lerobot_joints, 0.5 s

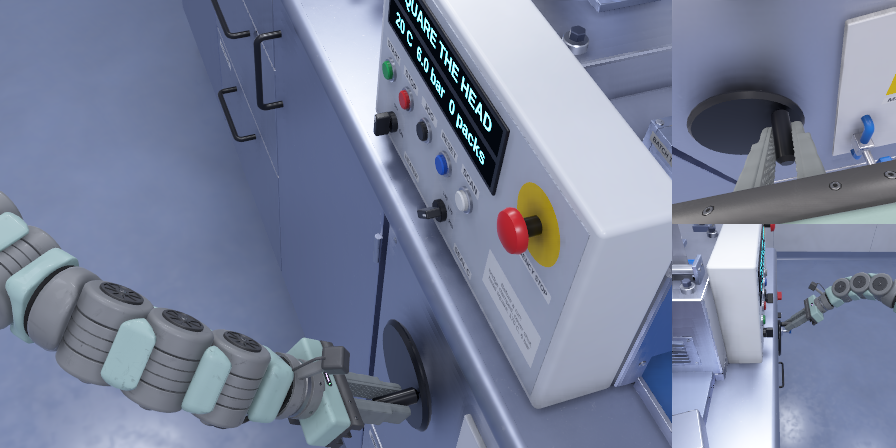R joints -29 7 6 17 55 -20 -62, 595 398 765, 19 75 -64, 97 -26 -2, 20. Torso joints 331. Base. Camera 998 22 1724, -53 37 -76, 55 83 3
{"j1.pos": -29.3, "j2.pos": 7.1, "j3.pos": 6.3, "j4.pos": 16.9, "j5.pos": 55.4, "j6.pos": -20.3, "j7.pos": -62.2, "grip.pos": 18, "t1.pos": 330.9, "forward.pos": 0.0, "left.pos": 0.0, "turn_left.pos": 0.0}

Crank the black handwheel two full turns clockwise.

{"j1.pos": -26.8, "j2.pos": 8.8, "j3.pos": 3.0, "j4.pos": 11.0, "j5.pos": 59.2, "j6.pos": -16.5, "j7.pos": -81.5, "grip.pos": 0, "t1.pos": 330.3, "forward.pos": -0.1, "left.pos": 0.0, "turn_left.pos": 0.0}
